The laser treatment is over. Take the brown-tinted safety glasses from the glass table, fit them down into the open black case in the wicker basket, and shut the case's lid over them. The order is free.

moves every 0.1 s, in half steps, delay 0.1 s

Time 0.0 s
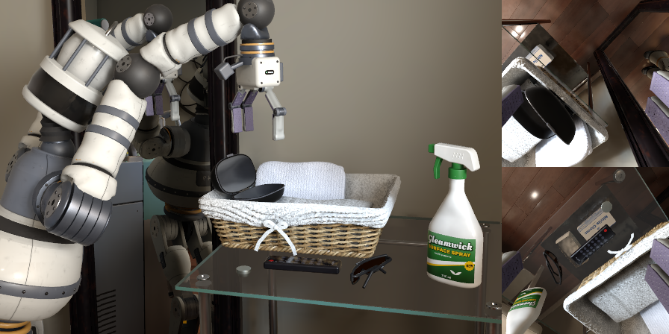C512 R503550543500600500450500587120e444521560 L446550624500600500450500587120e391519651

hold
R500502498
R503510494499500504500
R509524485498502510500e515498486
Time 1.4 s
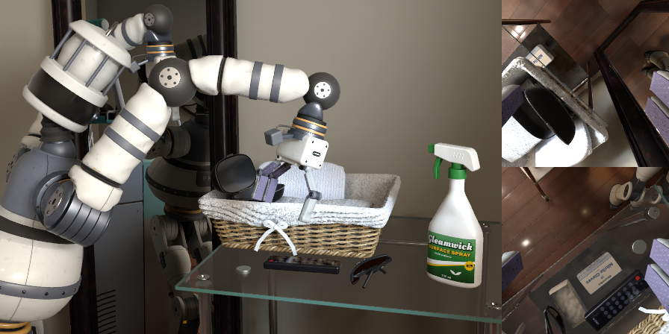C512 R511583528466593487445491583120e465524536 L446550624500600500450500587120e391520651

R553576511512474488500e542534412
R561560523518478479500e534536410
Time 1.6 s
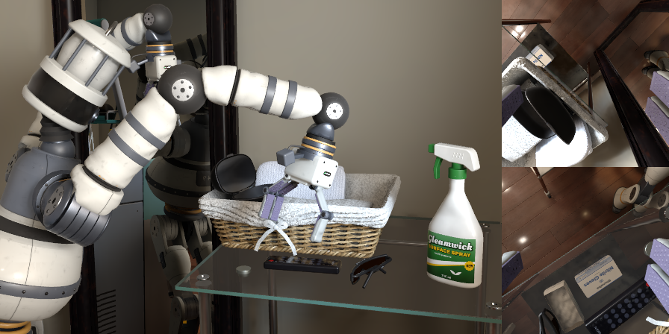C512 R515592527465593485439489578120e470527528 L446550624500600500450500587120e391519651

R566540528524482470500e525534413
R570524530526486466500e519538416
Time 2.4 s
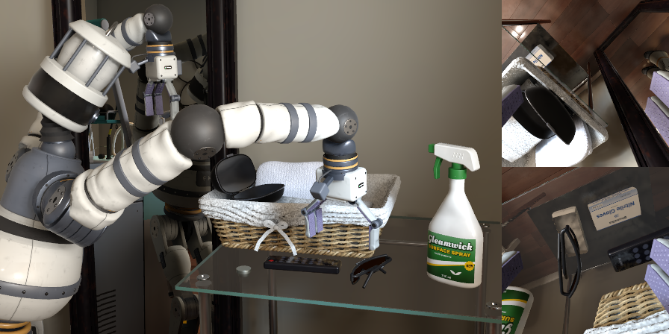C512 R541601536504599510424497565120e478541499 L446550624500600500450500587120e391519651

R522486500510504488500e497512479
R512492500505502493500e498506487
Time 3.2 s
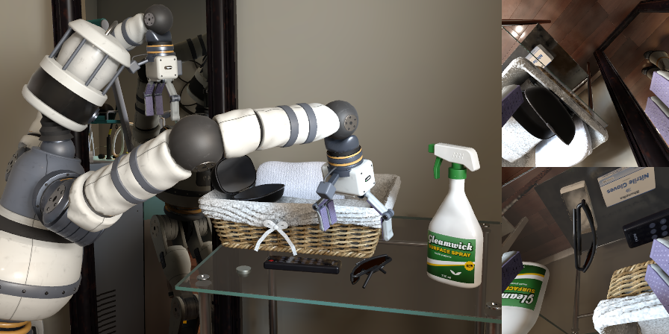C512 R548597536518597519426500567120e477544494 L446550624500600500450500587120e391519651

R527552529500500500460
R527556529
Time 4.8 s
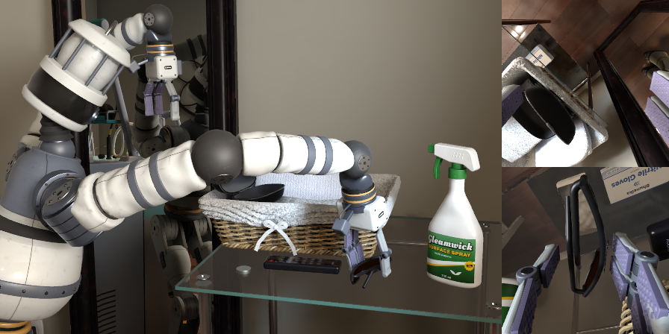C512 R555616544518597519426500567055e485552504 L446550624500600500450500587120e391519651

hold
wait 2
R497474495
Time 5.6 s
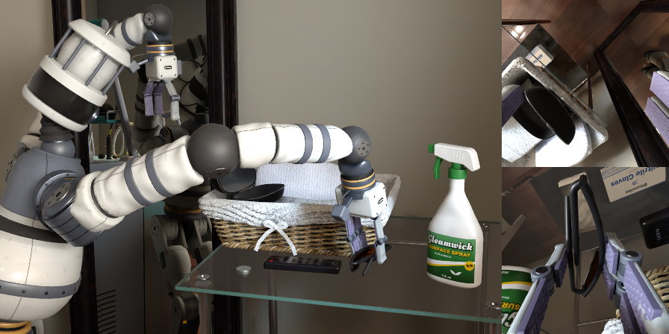C512 R555607542518596519426500568035e483548503 L446550624500600500450500587120e391519651

R487386483500494502500
R477392502500494500500
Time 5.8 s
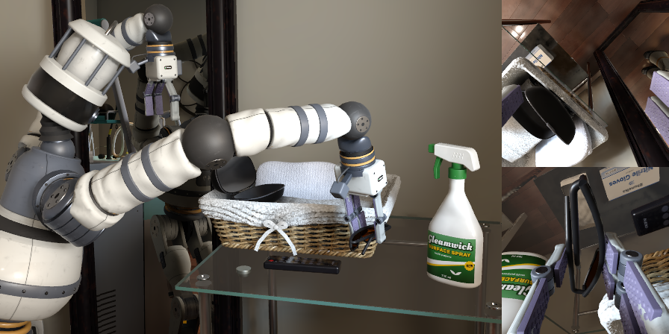C512 R554595540517596520425500566035e481545503 L446550624500600500450500587120e391519651

R463398526500494500500
R450424556498494500500
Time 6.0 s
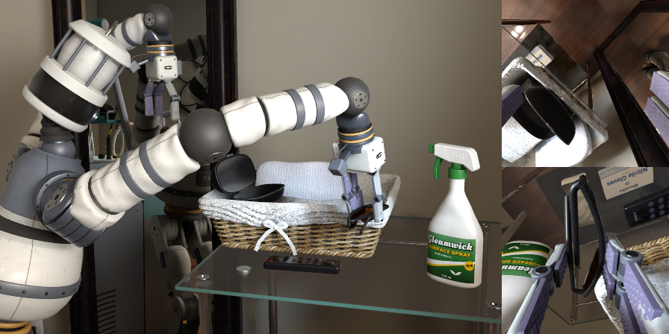C512 R553587538517596520424500565035e480542504 L446550624500600500450500587120e391519651

R440454579498492502500
R437480595500492502500
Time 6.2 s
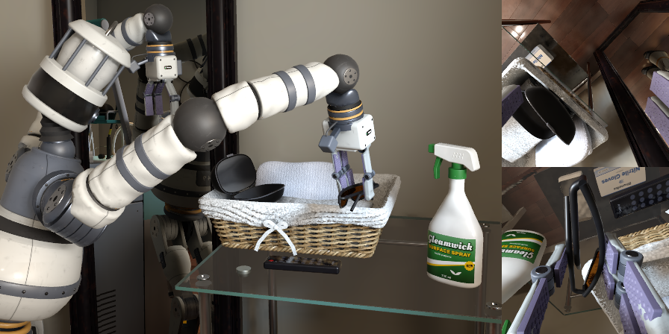C512 R547575544517596520423500564035e477537506 L446550624500600500450500587120e391519651

R436494599502494502500e485478516
R436500601502494500500e488480520
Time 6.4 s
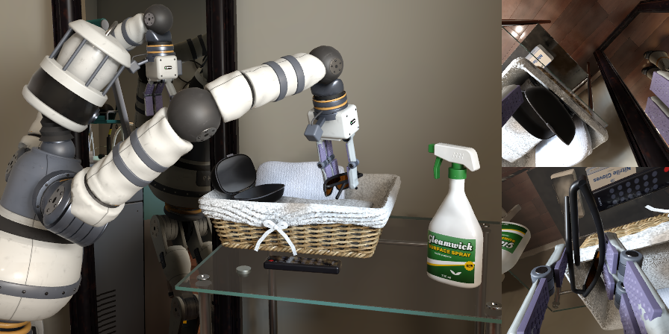C512 R541573553516597520421501561035e475534508 L446550624500600500450500587120e391519651

R436500603502494500500e489482527
R436502603502494500500e498490532
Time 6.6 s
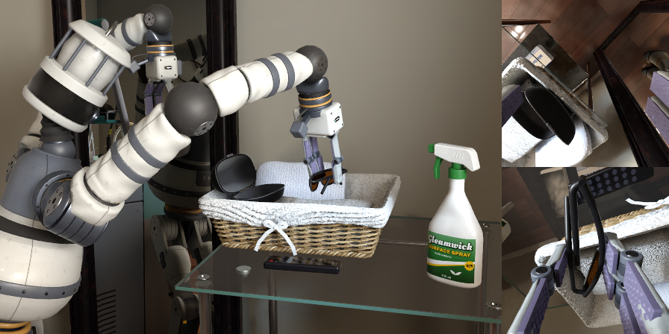C512 R535573563516597520420501560035e474532510 L446550624500600500450500587120e391519651

R436502603502494502500e508502536
R436502603502494502500e507500544
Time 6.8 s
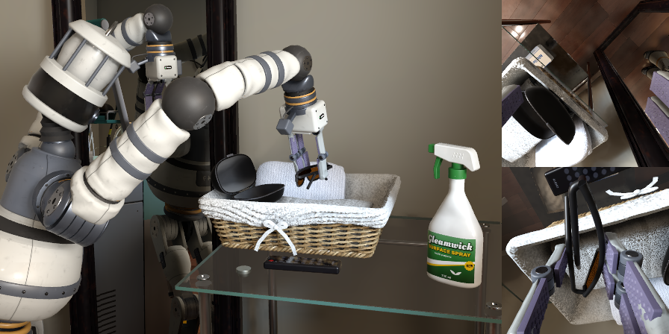C512 R528573573516597520419501559035e473530513 L446550624500600500450500587120e391519651

R436500601502494500500e497492552
R436504603502494500500e490488559
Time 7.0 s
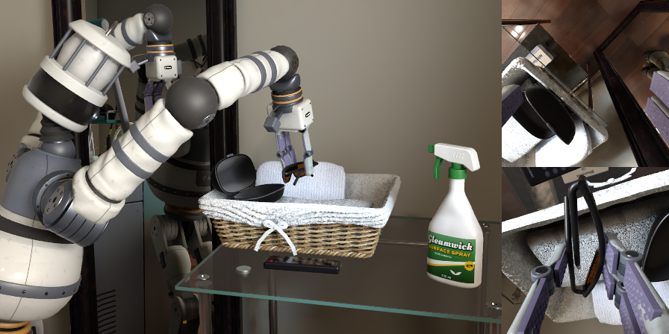C512 R524573580515597520418501558035e474530518 L446550624500600500450500587120e391519651

R436508603502494500500e489492565
R438512601502494500500
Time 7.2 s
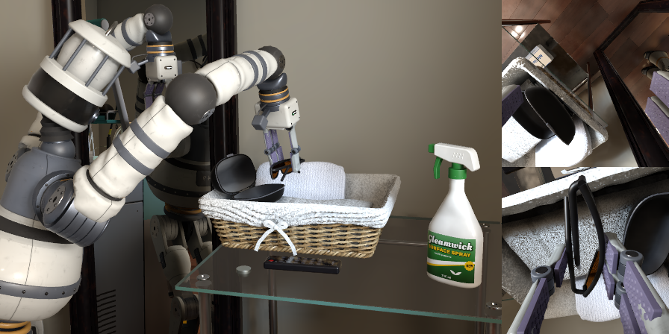C512 R516573593515597521417501556035e473529524 L446550624500600500450500587120e391519651

R439520595502494502500
R450520577
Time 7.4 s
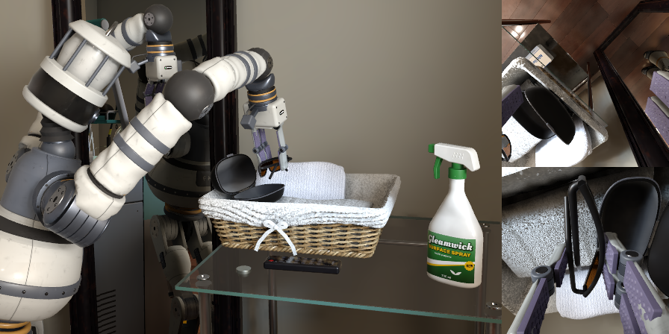C512 R511574600515597521416501554035e471528531 L446550624500600500450500587120e391520651

R464518557502498500500
R480510531
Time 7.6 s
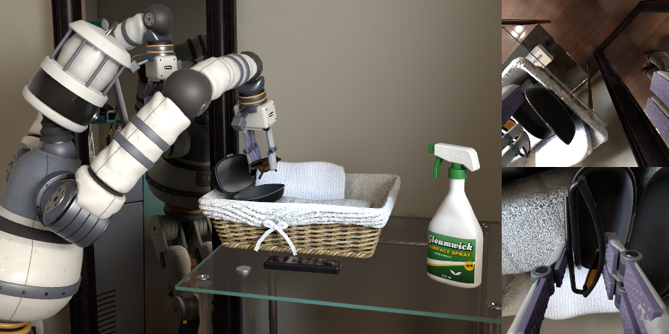C512 R505576609514597521415500553035e470528537 L446550624500600500450500587120e391519651

R494504513
hold
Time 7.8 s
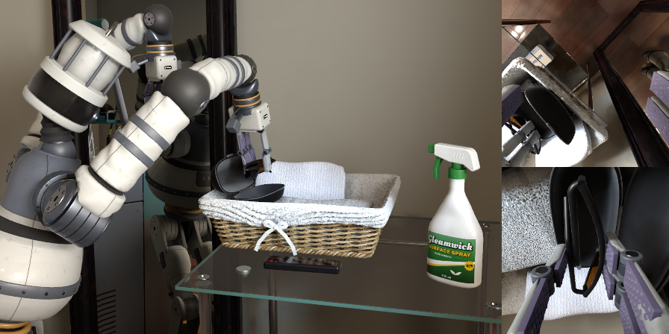C512 R502578615514597522415501553035e469528539 L446550624500600500450500587120e391519651

hold
hold
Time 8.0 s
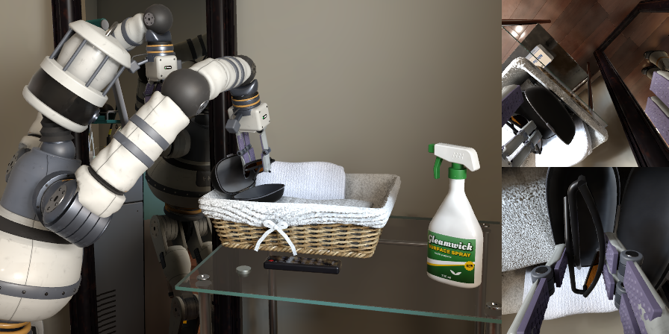C512 R501578615514597522415500552035e469528540 L446550624500600500450500587120e391519651

R504524499
R508548499
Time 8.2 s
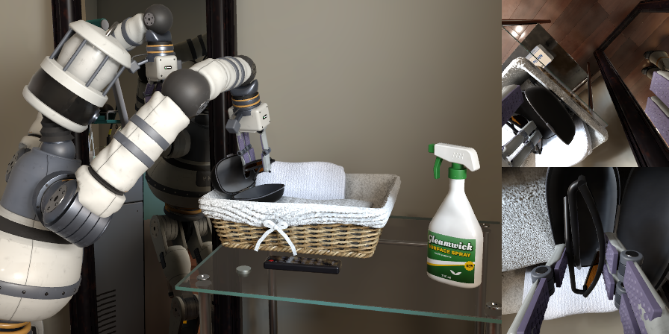C512 R502578615514597522415500552035e469528540 L446550624500600500450500587120e391519651

R508562499
R504558501
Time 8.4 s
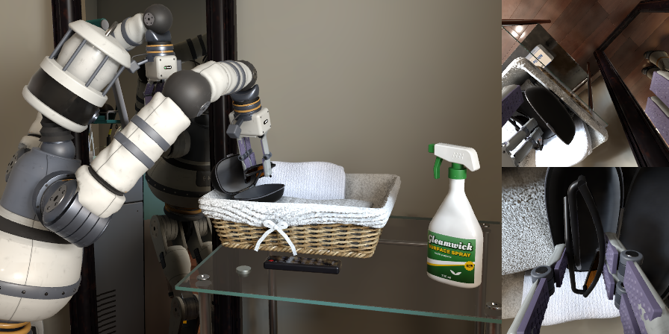C512 R502582615514597522415500552035e470529539 L446550624500600500450500587120e391519651

R500548500e517516495
R500538500e515514496
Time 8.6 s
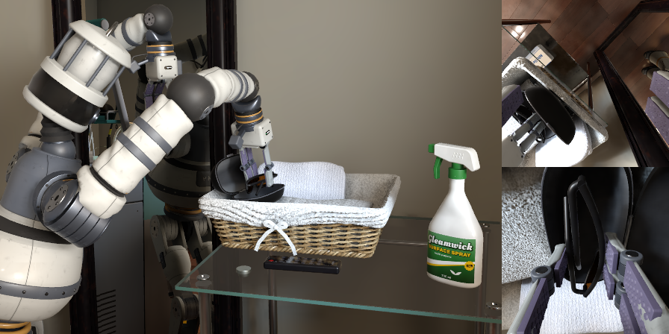C512 R503588615514597522415500552035e471530539 L446550624500600500450500587120e391520651

R502526498
R500516500500500500511
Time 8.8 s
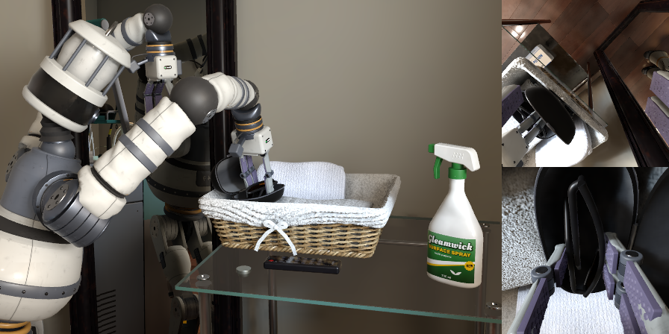C512 R503592615514597522415500553035e473532539 L446550624500600500450500587120e391519651

R500506500
hold
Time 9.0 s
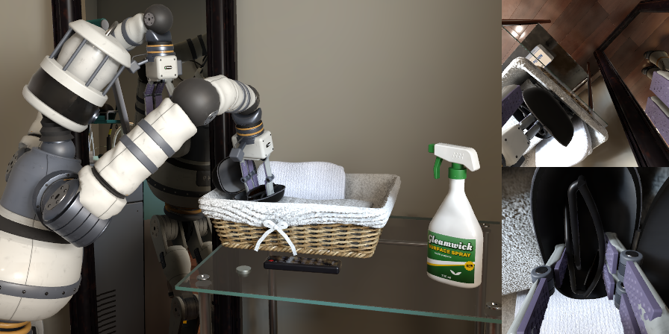C512 R503594615514597522415500553035e474532539 L446550624500600500450500587120e391519651

hold
hold
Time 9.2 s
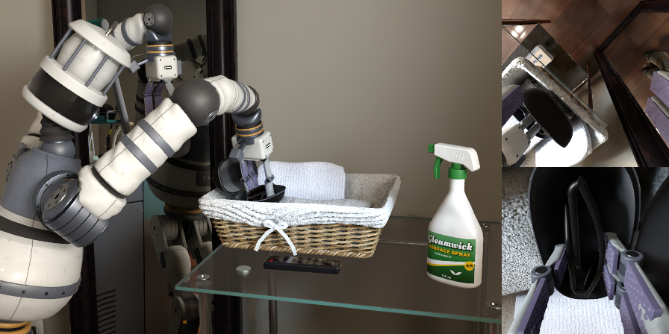C512 R503594615514597522415500553041e474532539 L446550624500600500450500587120e391519651

hold
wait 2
R500474500 L517512507499500492463
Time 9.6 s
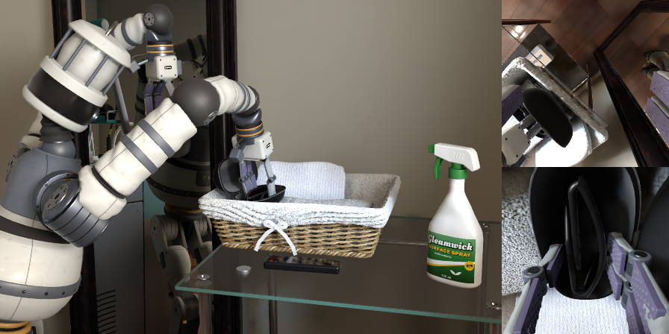C512 R503594615514597522415500553046e474532539 L446550624500600500450500587120e391519651

R502450498 L536526516499500484460
R514438492 L556542528499500473460e503528543
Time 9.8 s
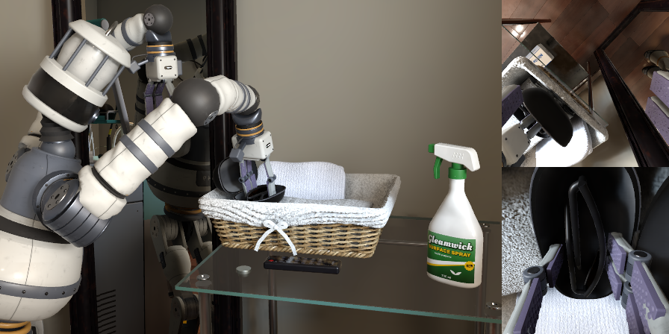C512 R503593615514597522415500553046e473532539 L447550624502600500450501587120e391520652

R532448479 L567550534498500467500e508544558
R561472462 L575554535498500463500e509554564
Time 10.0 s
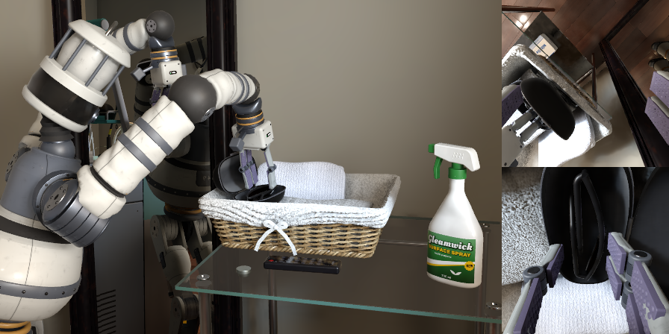C512 R504586614514596522415500552046e472531538 L452554626509600500450505587120e391522655

R582498449 L575556533498500463460e506554560
R578522450 L567554524497500469460e500544547
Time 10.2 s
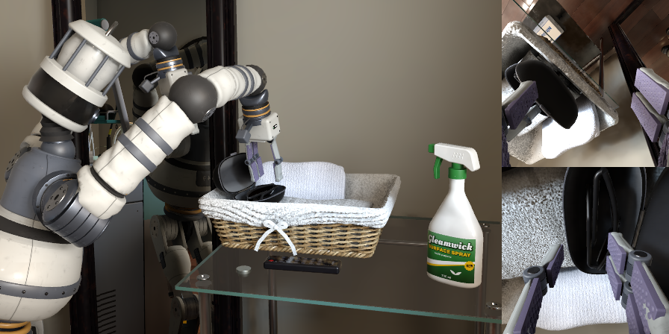C512 R507583612514597522415500552046e473531537 L458559629518598499451510587098e392527661

R557536463 L554554515498500475460e502534533
R527544482 L542554505498500486460
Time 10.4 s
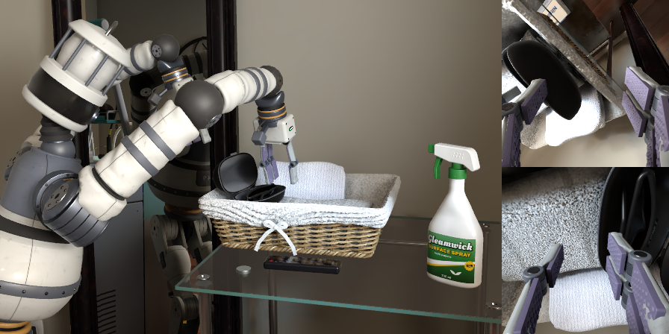C512 R516584607513597522415500552046e476534535 L465564632530595498453516587080e393532666

R509546495 L535554498499500494460
R498544502 L528552493500500498460
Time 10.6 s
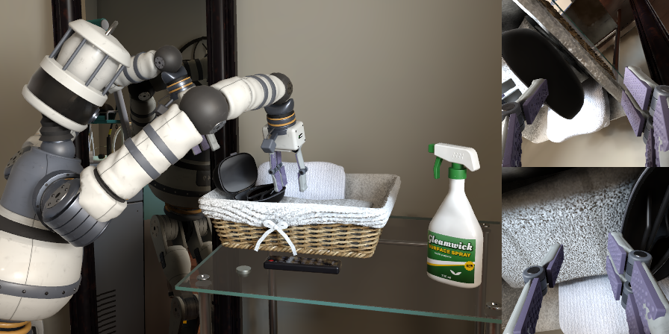C512 R521588604513597522415500552046e478536533 L471571633537593498454520587071e394534668

R495532503500500500500 L520544489500500498460
R493516503 L509526493500500498469
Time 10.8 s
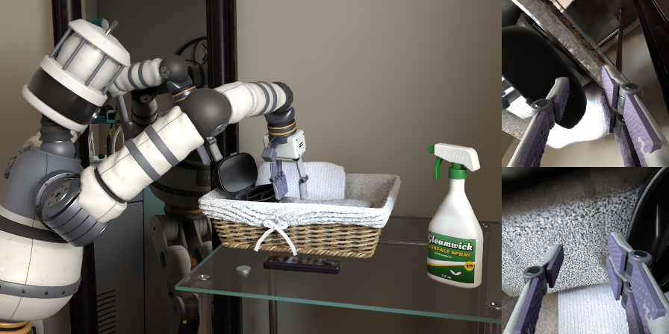C512 R521593604514597522415500553046e479537533 L474576633537593497454521587031e396536668

R496506501 L505510497
hold
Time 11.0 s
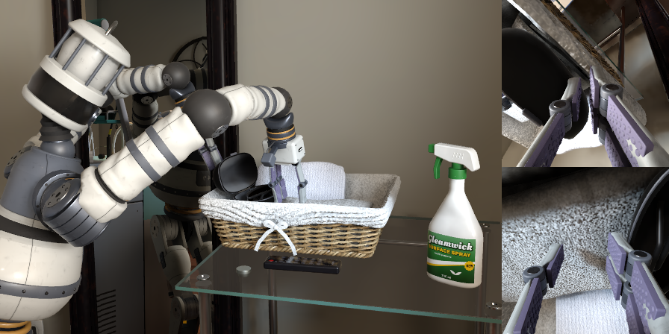C512 R520595604513597522415500552046e479537533 L475579632538593498454521587000e397536668

L500500500
hold
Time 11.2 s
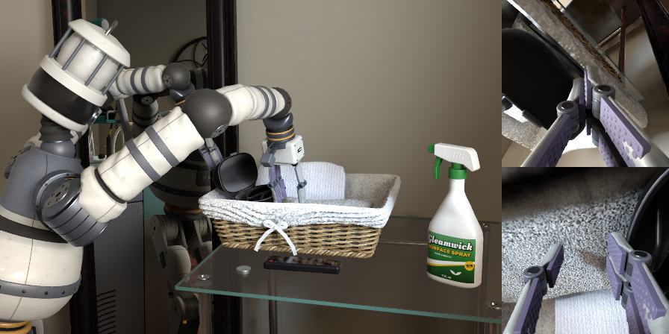C512 R520595604514597522415500552046e479537533 L476580632538593498455521587000e397537668

L507496497
L518492489
L529486483
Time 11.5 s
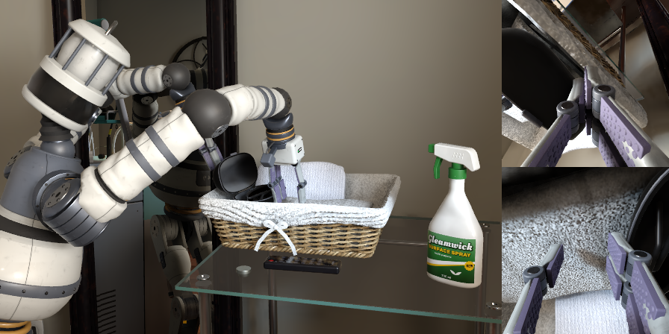C512 R520595604514597522415500552046e479537533 L476580632538592498455521587000e397536668

L534480479
L539476476e536498468
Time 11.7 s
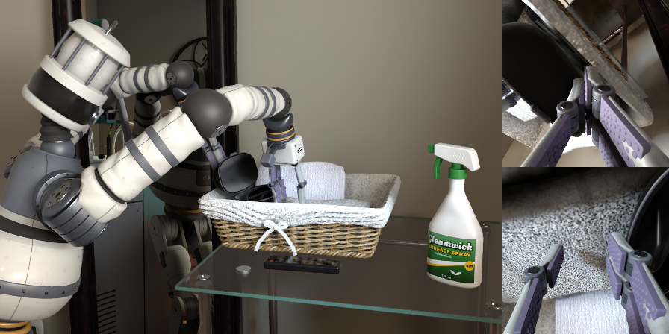C512 R520595604514597522415500552046e479537533 L479578630538593498455521587000e400536666

L543480473
L548488472
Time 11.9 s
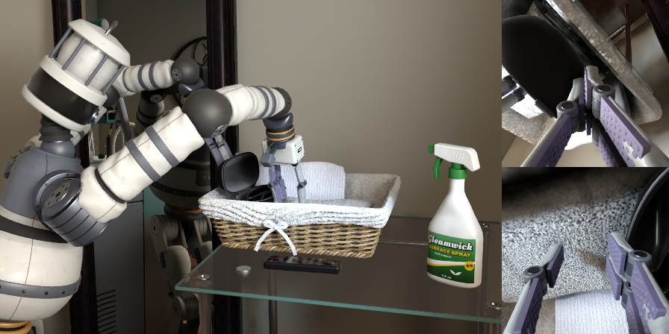C512 R520595604514597522415500552046e479537533 L482576628538593498454521587000e403535662

L549496472
R501486496 L549504472
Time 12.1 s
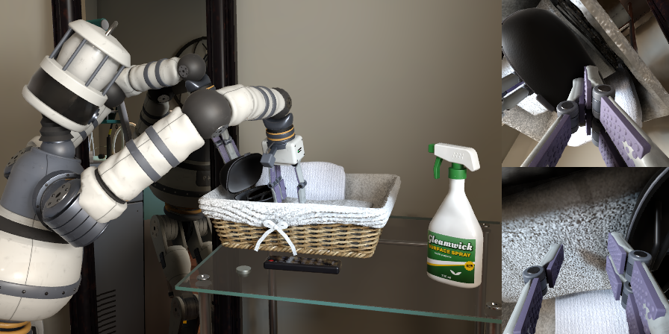C512 R520596604514597522415500552046e479537533 L485574626537593498454521587000e407535658

R501464492 L548512472
R501444484 L548516472
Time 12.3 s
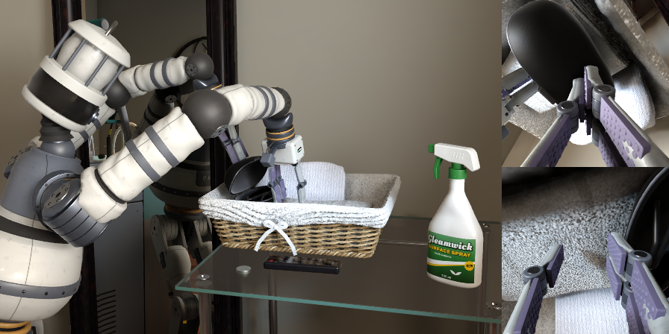C512 R520595604514597522415500552046e479537533 L492574622537593497455521587000e411535654

R498432475 L546520471
R492430464500500500509 L543520473
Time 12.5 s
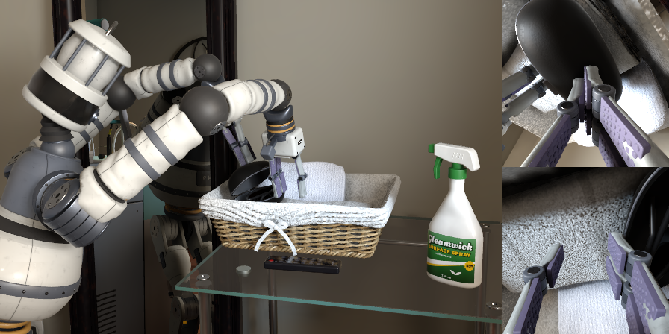C512 R520589602514597522415500552046e477535532 L496575619537593497455521587000e415536650

R483432455e487478459 L539518476
R477440443500500500519 L534516479
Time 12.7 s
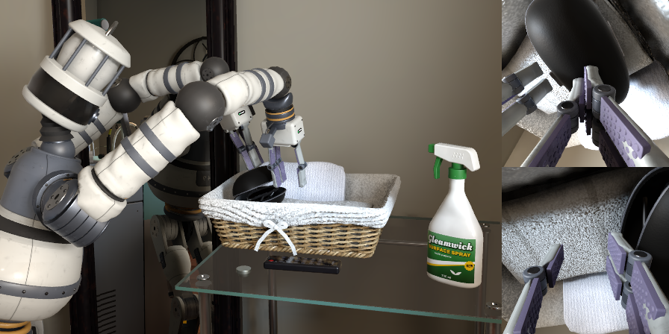C512 R520582599514596522415500553046e476533529 L501577617537593498454521587000e419538645

R473446434e491488436 L527516484
R474454439498500502509e494498440 L518514489
